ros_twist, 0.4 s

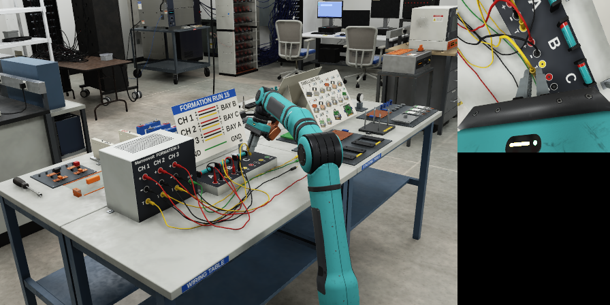R 657 -452 133, 21 32 -93, 91 -41 7, 11. Camera -305 1071 795, 54 -77 -35, -83 -56 -5

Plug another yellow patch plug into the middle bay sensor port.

twist: {linear: {x: 0.053, y: -0.011, z: -0.083}, angular: {x: 0.59, y: -0.17, z: -0.14}}
gripper: {position: 0.000}
